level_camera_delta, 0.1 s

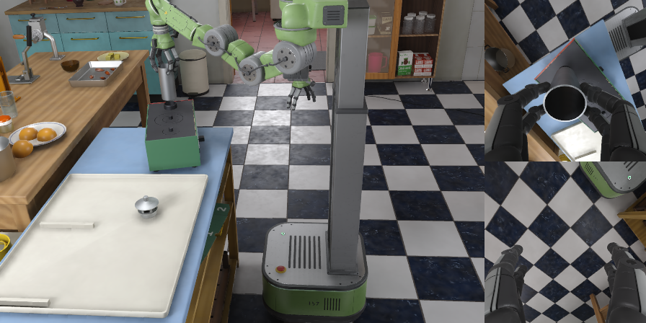R 247 1033 2419, 0 100 -1, -77 -1 -64, 126, tips 18 -74 147, 18 74 147, -18 74 147, -18 -74 147. L -343 671 1978, -1 100 1, 79 1 -61, 43, tips 19 29 146, 18 -30 146, -18 -30 146, -18 29 146. Base. Camera 1756, -3 49 87, 100 5 0

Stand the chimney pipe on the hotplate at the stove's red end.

R499499499500500500500i500500500m500500500r500500500 L499500498500500500485t499476491i503536485m503536485r503466487 B498496500
